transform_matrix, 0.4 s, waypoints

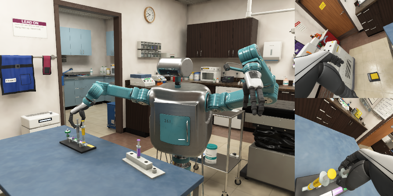R 499 -460 136, 0 0 -100, 48 -88 0, 18, tips 12 30 124, 25 62 125, 6 64 126. L 547 429 336, 0 0 -100, -94 -35 0, 96, tips 15 12 123, 21 -106 124, 4 -106 125. Base. Camera 1430 448 508, -88 -44 -17, -45 90 0
right matrix: 0.879 0.477 0.000 0.499 0.477 -0.879 -0.003 -0.460 -0.001 0.002 -1.000 0.136; gripper: 0.018; thumb: 0.012 0.030 0.124; index: 0.025 0.062 0.125; middle: 0.006 0.064 0.126
left matrix: 0.354 -0.935 -0.003 0.547 -0.935 -0.354 -0.005 0.429 0.003 0.004 -1.000 0.336; gripper: 0.096; thumb: 0.015 0.012 0.123; index: 0.021 -0.106 0.124; middle: 0.004 -0.106 0.125
base: 0.000 0.000 0.000

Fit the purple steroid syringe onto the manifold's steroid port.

right matrix: 0.862 0.507 0.001 0.500 0.507 -0.862 -0.001 -0.452 0.000 0.001 -1.000 0.202; gripper: 0.037; thumb: 0.014 0.021 0.124; index: 0.024 0.073 0.125; middle: 0.006 0.073 0.126
